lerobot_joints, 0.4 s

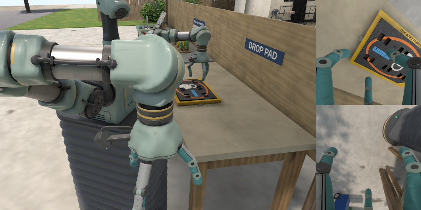R joints -9 124 17 109 -88 103 84, 364 -416 1158, 0 0 -100, 0 100 0, 142, tips 0 -82 147, 71 41 147, -71 41 147. L joints 74 109 -67 111 -122 117 146, 233 587 1030, 0 0 -100, -100 -5 0, 91, tips 0 53 147, 46 -27 147, -46 -27 147. Torso joints 375. Base. Camera 495 -722 1498, -34 83 -45, 93 37 -2
{"right_j1.pos": -8.7, "right_j2.pos": 123.7, "right_j3.pos": 17.4, "right_j4.pos": 109.4, "right_j5.pos": -88.3, "right_j6.pos": 102.6, "right_j7.pos": 83.9, "right_grip.pos": 100, "right_thumb_x.pos": 0.0, "right_thumb_y.pos": -81.8, "right_thumb_z.pos": 146.7, "right_index_x.pos": 70.7, "right_index_y.pos": 40.8, "right_index_z.pos": 146.7, "right_middle_x.pos": -70.7, "right_middle_y.pos": 40.8, "right_middle_z.pos": 146.7, "left_j1.pos": 73.5, "left_j2.pos": 109.1, "left_j3.pos": -66.6, "left_j4.pos": 110.6, "left_j5.pos": -121.7, "left_j6.pos": 117.2, "left_j7.pos": 146.2, "left_grip.pos": 64, "left_thumb_x.pos": 0.0, "left_thumb_y.pos": 53.5, "left_thumb_z.pos": 146.8, "left_index_x.pos": 46.2, "left_index_y.pos": -26.7, "left_index_z.pos": 146.6, "left_middle_x.pos": -46.0, "left_middle_y.pos": -26.6, "left_middle_z.pos": 146.7, "t1.pos": 374.8, "forward.pos": 0.0, "left.pos": 0.0, "turn_left.pos": 0.0}

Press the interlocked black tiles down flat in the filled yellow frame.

{"right_j1.pos": -8.7, "right_j2.pos": 123.6, "right_j3.pos": 17.4, "right_j4.pos": 109.5, "right_j5.pos": -88.4, "right_j6.pos": 102.5, "right_j7.pos": 84.1, "right_grip.pos": 100, "right_thumb_x.pos": 0.0, "right_thumb_y.pos": -81.8, "right_thumb_z.pos": 146.7, "right_index_x.pos": 70.7, "right_index_y.pos": 40.8, "right_index_z.pos": 146.7, "right_middle_x.pos": -70.7, "right_middle_y.pos": 40.8, "right_middle_z.pos": 146.8, "left_j1.pos": 75.0, "left_j2.pos": 111.1, "left_j3.pos": -74.2, "left_j4.pos": 109.3, "left_j5.pos": -119.7, "left_j6.pos": 109.4, "left_j7.pos": 130.2, "left_grip.pos": 97, "left_thumb_x.pos": 0.0, "left_thumb_y.pos": 75.3, "left_thumb_z.pos": 146.9, "left_index_x.pos": 67.5, "left_index_y.pos": -39.3, "left_index_z.pos": 146.7, "left_middle_x.pos": -67.4, "left_middle_y.pos": -39.4, "left_middle_z.pos": 146.8, "t1.pos": 375.7, "forward.pos": 0.0, "left.pos": 0.0, "turn_left.pos": 0.0}
